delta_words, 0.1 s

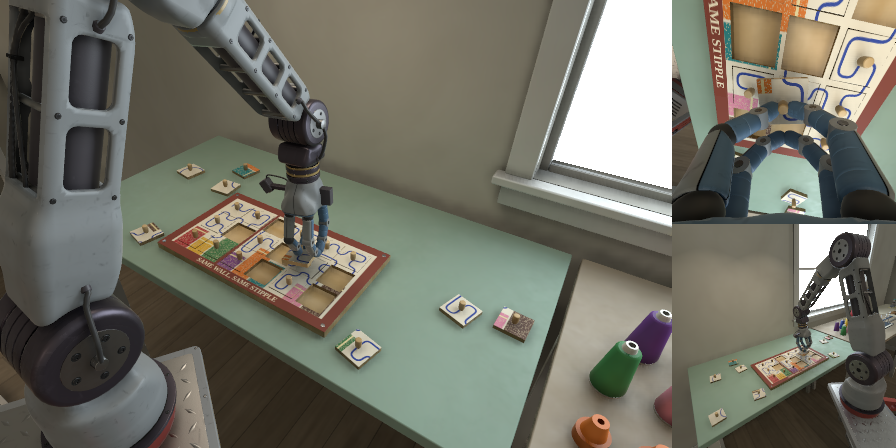R -47 527 641, 4 99 -10, 36 8 93, 6, tips 18 -11 146, 18 11 147, -18 6 145, -18 -5 146. Base. Camera 604, 1 59 81, 100 -1 0

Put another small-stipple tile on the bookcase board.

R left 30 down 3 away 33 tipnear 1 cw 9 close 6t500513494i500480491m500484492r500516492 B500500500
